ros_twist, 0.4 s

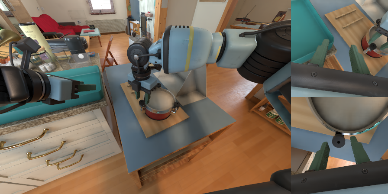R 540 -39 136, 0 0 -100, -70 -71 0, 44. L 517 158 249, 73 -36 -58, -44 -90 0, 43. Base. Head -8 44. Camera 220 -11 456, 72 -9 -69, -13 -99 0

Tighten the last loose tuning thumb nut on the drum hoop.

right_twist: {linear: {x: -0.015, y: -0.207, z: 0.044}, angular: {x: -0.09, y: -0.53, z: 0.38}}
right_gripper: {position: 0.044}
left_twist: {linear: {x: 0.000, y: 0.000, z: 0.000}, angular: {x: 0.00, y: 0.00, z: 0.00}}
left_gripper: {position: 0.043}
cmd_vel: {linear: {x: 0.000, y: 0.000}, angular: {z: 0.000}}
head: {pan: 0.00, tilt: 0.00}
